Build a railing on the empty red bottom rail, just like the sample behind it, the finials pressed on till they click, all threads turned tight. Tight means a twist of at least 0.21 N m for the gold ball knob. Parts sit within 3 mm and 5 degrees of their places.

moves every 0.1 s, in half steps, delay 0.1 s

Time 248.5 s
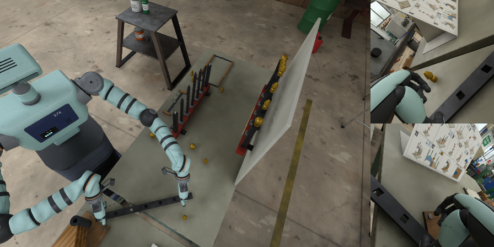C557 R419739281499600500524500403027t513512591i513566591m505537563e352685263 L504741301498600499477500597026t513488590i513434591m505463562e460697386

R496538501 L497538503
R494536500 L497534503
R497528500 L496526501
R499518501 L496518501
R497512503 L497510503
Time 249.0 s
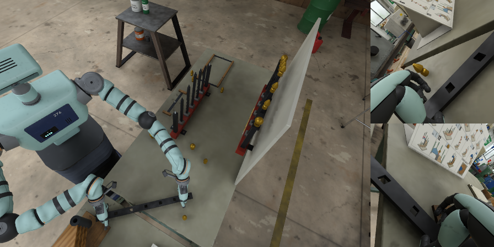C557 R419749281498600500524500403027t513512591i513566591m505537563e351691264 L503750302498600499477500597026t513488590i513434591m505463562e458701384

R499506501 L497504503
hold
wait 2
Rt501505500i501495501 Lt501496500i501505500
hold
Ri500495500 Lt501496500i501505500
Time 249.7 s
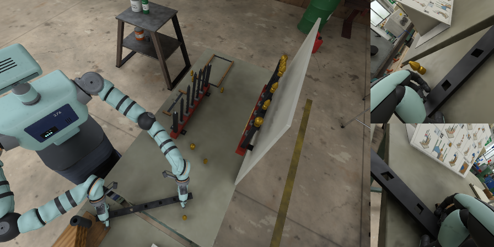C557 R419752281499600500524500403025t513513591i513565591m505537563e351693265 L504753302498600499477500597025t513487590i513435591m505463562e457701383

Rt500502500i500495500 Li500505500
Ri501495500 Lt500498500i500505500
Rt500502500i501495500 Lt500498500i500505500
R496498501t500501500i500499500 Lt500497500i500499500
Rt500505498i500495497m500500499 Lt500498499i500502499
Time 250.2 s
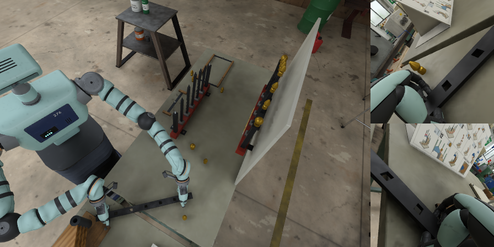C557 R419752281499600500524500403017t514518591i515557592m505537563e351693265 L504752301498600499477500597017t514482591i514442592m505463562e457701383

Rt501511496i502489494m500500497 Lt501492498i502509497m500500498
Rt501515494i503485492 Lt501487496i503515494m500500497
R499496501t501514495m500500497 L496496501t501485495i503516492
Rt501515495i503484493m500500497 Lt501484494i502516492m500500497
hold
Rm500500497 Lt502484494m500500497
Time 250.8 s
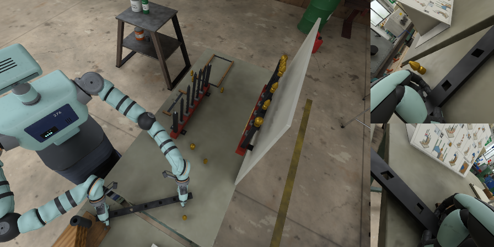C557 R418752281499600500524500403014t514520590i515556591m505537558e351693265 L504753302498600500477500597015t514481590i514444591m505463559e457701383

hold
R499496501
R499492501t501515494m500500498 L496494501m500500498
R499486501 L497486503
R500480503 L498478504
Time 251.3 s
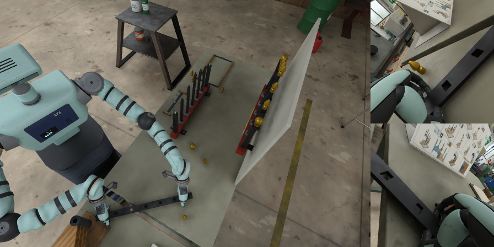C557 R418751281499600500523500403014t514520591i515556592m505537555e351692265 L504753302498600500477500597014t514480591i514444591m505463555e458701384

R501472510m500501498 L500468508m500499498
R504464516 L501462516
R508454520 L505456520
R510448526 L510448526
R512440527 L509438533500498500500
